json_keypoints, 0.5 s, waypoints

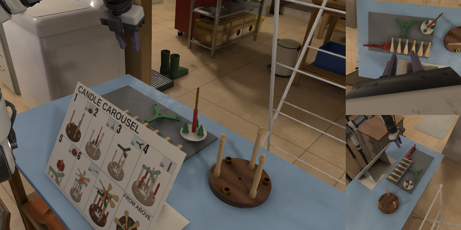R 704 196 360, 32 13 -94, 35 -94 -1, 34. Base. Camera 199 -473 685, 60 57 -56, 71 -70 5
{"arm": {"points": [665.8, 180.5, 472.8, 694.7, 221.1, 360.3, 713.8, 170.2, 360.0]}, "base": [0.0, 0.0, 0.000]}

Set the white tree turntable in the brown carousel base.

{"arm": {"points": [773.6, 118.5, 403.7, 814.5, 149.8, 291.9, 819.7, 95.7, 291.9]}}
